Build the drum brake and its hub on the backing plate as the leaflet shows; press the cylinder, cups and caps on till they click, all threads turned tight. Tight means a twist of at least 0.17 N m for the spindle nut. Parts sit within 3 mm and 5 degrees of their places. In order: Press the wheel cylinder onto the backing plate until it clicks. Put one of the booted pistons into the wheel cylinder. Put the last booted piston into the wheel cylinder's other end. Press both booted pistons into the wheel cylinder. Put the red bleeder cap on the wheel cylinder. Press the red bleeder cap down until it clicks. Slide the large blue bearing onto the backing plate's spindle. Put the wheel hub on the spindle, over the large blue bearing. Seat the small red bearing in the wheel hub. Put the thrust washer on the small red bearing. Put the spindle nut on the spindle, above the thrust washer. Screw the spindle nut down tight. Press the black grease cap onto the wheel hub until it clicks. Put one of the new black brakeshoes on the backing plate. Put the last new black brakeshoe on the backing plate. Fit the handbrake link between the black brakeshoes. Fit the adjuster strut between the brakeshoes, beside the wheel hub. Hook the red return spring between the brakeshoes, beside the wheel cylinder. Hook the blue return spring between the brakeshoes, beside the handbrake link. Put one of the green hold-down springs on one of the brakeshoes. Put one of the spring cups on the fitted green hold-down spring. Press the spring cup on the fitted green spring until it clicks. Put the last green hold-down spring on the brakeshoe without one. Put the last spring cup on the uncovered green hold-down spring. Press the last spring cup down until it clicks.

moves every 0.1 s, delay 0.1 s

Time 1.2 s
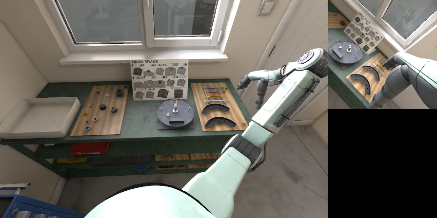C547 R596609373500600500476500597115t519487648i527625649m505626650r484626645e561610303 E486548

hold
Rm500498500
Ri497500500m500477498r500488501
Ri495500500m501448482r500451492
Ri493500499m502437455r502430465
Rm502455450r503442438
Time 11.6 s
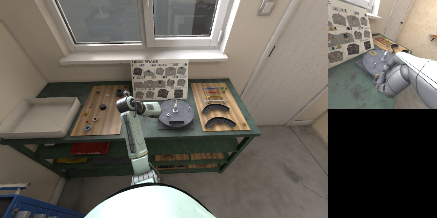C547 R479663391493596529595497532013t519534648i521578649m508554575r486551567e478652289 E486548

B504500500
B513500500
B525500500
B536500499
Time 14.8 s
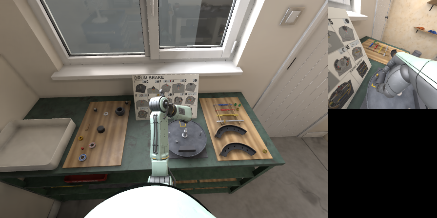C547 R524662382502594533600499499013t520534648i521578649m508554575r486552567e493655286 E486548

R501511499
hold
hold
R500505500
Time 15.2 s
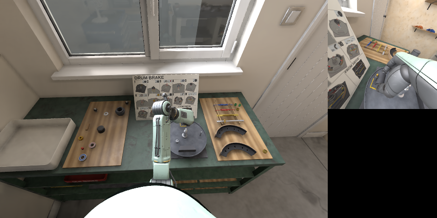C547 R527667382503594534600498498013t520534648i521578649m508554575r486552567e494656284 E486548

R500511500500499499500
R500513500
R500511500500499499500
R500509500500499500500
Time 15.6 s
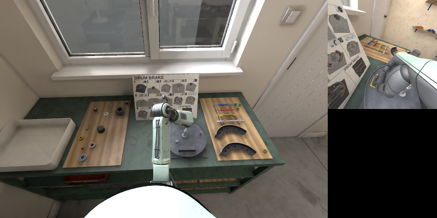C547 R527671382503594533600497498013t520534648i521578649m508554575r486552567e494657282 E486548

R500507500
R500507500
R500507500
R500510501
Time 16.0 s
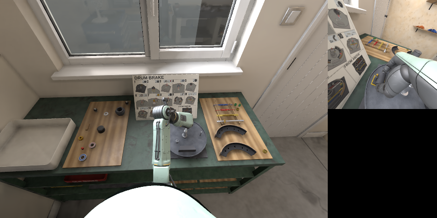C547 R527674383503594534600497499013t520534648i521578649m508554575r486552567e494657281 E486548

R500513502
R500516502t503533488
R500519503
R500521503
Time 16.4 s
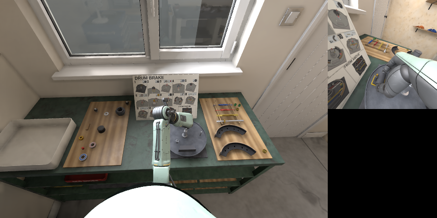C547 R527675384504594535600497499013t521534647i521578649m508554575r486552567e494658281 E486548

R500524504
hold
R500522504
R500514503
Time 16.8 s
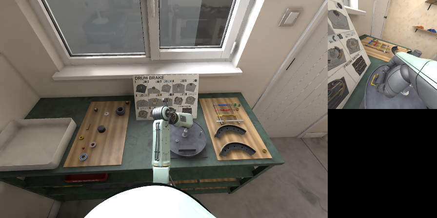C547 R528675384504593536600496499013t521534647i521578649m508554575r486552567e494658282 E486548

R500505501
R500503501
hold
hold
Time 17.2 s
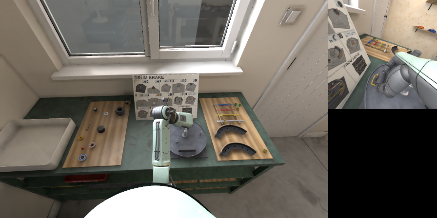C547 R527674382504594534600497499013t520534647i521578649m508554575r486552567e494657280 E486548

R500500500
R500498500
R500497500
hold
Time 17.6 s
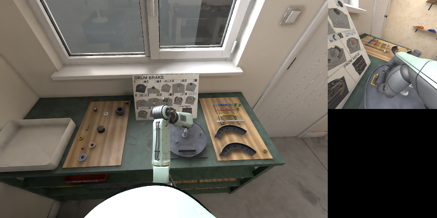C547 R527674382503594533600497499013t520534647i521578649m508554575r486552567e494657280 E486548

hold
R500498500t501517495i502483495
Rt500501500i500499500
Rt500499500i500501500
hold
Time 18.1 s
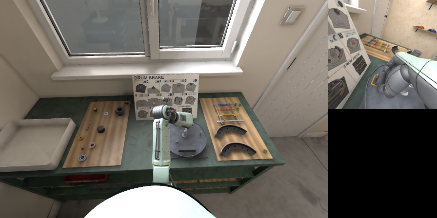C547 R527674382503594533600497499016t519532648i520580649m508554575r486552567e494657281 E486548

Rt501500500i501499500
Ri500499500
Rt501496500i500503500m500500501r500500501
Rt500490500i499509500m500499506r500498505
Rt500489500i499511500m500499507r500499506
Rt499495500i499506500m500500507r500499506
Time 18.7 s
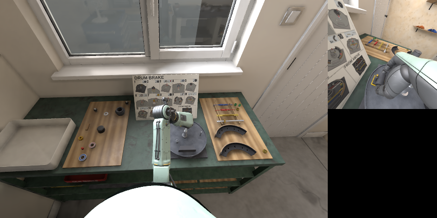C547 R527674382503594534600497499023t520527648i520585650m508554577r486551569e494657281 E486548

Ri500501500m500500507r500499506
Ri500498500m500499506r500498505
Rm500499505r500498504
hold
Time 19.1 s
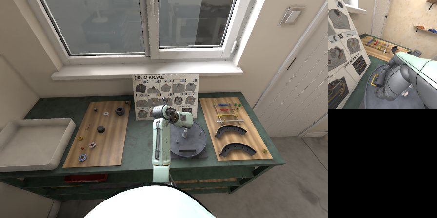C547 R527674382503594534600497499031t519522648i520591650m508553587r487549577e494657281 E486548

hold
Rr500500501
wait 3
R500491500
R500480500
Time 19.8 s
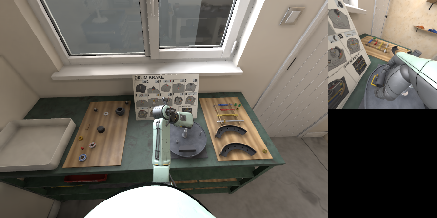C547 R527674382503594533600497499030t519522648i520590650m508552590r487548580e494657281 E486548

R498474501499499500500
R495474502498496500500
R484478506495488499500
R472484511491479498500
